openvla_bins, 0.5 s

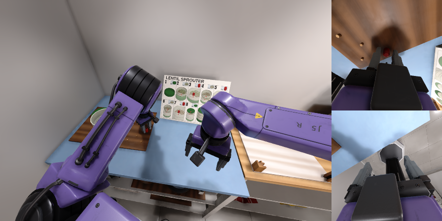R 125 160 409, 0 75 67, 88 31 -35, 94. L -122 115 768, 0 74 67, 73 -46 51, 34. Base. Camera 631, 0 -75 -67

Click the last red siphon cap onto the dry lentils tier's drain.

128 128 128 128 128 128 255 127 116 118 128 129 129 0 128 128 128
